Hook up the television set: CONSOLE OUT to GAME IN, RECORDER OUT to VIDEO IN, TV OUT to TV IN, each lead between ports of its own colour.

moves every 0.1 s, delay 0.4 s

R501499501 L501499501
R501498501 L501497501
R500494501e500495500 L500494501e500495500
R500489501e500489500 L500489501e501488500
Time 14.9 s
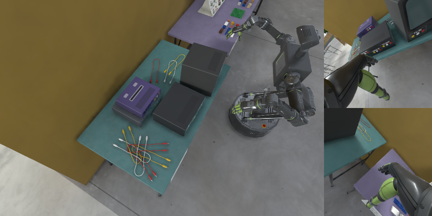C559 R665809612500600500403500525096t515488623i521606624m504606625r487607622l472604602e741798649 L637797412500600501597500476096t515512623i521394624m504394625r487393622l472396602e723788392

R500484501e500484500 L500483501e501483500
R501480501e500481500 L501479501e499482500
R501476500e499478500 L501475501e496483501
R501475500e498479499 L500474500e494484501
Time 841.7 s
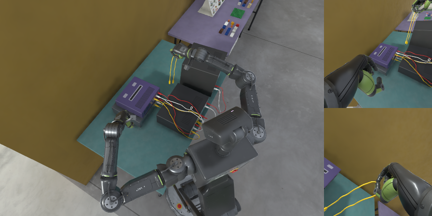C559 R520734483471584546425450542000t518539607i519551608m506545563r490543556l478542551e620724421 L456747368540590516539499408011t518471606i517435607m506457574r490460566l479461560e445735268

hold
hold
hold
hold
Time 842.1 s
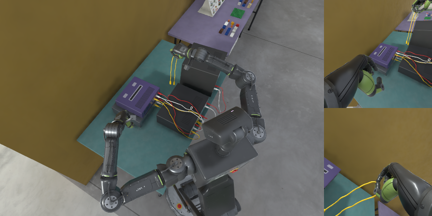C559 R520734483471584546425450542000t518539607i519551608m506545563r490543556l478542551e620724421 L456747368540590516539499408011t518471606i517435607m506457574r490460566l479461560e445735268

hold
hold
hold
hold
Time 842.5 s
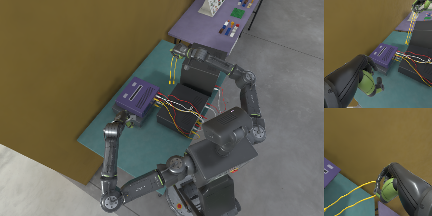C559 R520734483471584546425450542000t518539607i519551608m506545563r490543556l478542551e620724421 L456747368540590516539499408011t518471606i517435607m506457574r490460566l479461560e445735268

hold
hold
hold
hold
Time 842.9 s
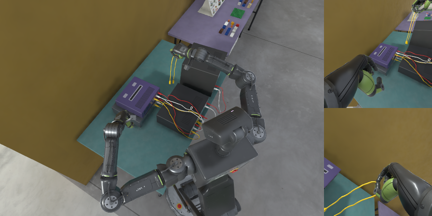C559 R520734483471584546425450542000t518539607i519551608m506545563r490543556l478542551e620724421 L456747368540590516539499408011t518471606i517435607m506457574r490460566l479461560e445735268

hold
hold
hold
hold
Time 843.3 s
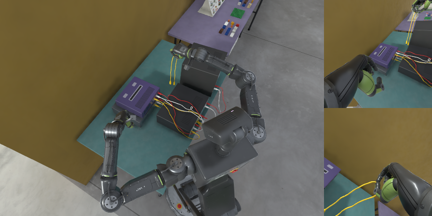C559 R520734483471584546425450542000t518539607i519551608m506545563r490543556l478542551e620724421 L456747368540590516539499408011t518471606i517435607m506457574r490460566l479461560e445735268

hold
hold
hold
hold
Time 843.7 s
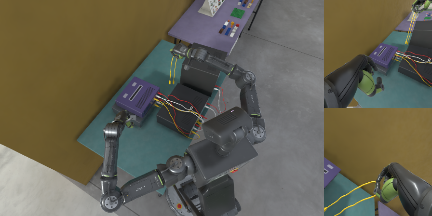C559 R520734483471584546425450542000t518539607i519551608m506545563r490543556l478542551e620724421 L456747368540590516539499408011t518471606i517435607m506457574r490460566l479461560e445735268

hold
hold
hold
hold
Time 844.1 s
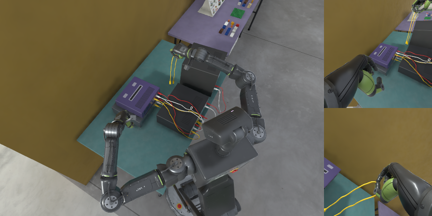C559 R520734483471584546425450542000t518539607i519551608m506545563r490543556l478542551e620724421 L456747368540590516539499408011t518471606i517435607m506457574r490460566l479461560e445735268

hold
hold
hold
hold
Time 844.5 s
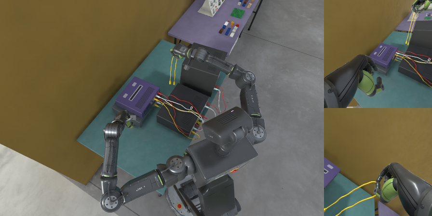C559 R520734483471584546425450542000t518539607i519551608m506545563r490543556l478542551e620724421 L456747368540590516539499408011t518471606i517435607m506457574r490460566l479461560e445735268

hold
hold
R507499496
R514499493
